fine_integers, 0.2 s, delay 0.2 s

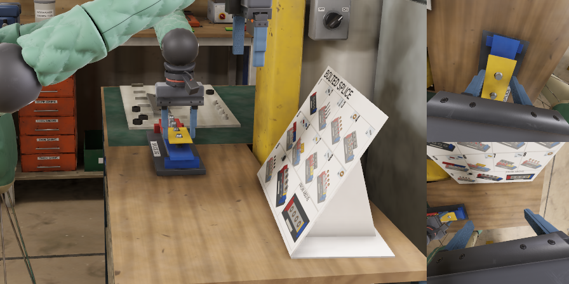R 605 -713 332, 0 0 -100, 0 -100 0, 110. L 550 -393 81, 1 1 -100, -99 12 0, 54. Camera 164 -1978 581, 27 91 -30, 96 -28 3
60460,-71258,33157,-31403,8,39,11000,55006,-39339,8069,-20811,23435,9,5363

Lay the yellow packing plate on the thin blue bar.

60474,-71253,33155,-31412,8,50,11000,54933,-39247,5918,-20781,23450,18,4361
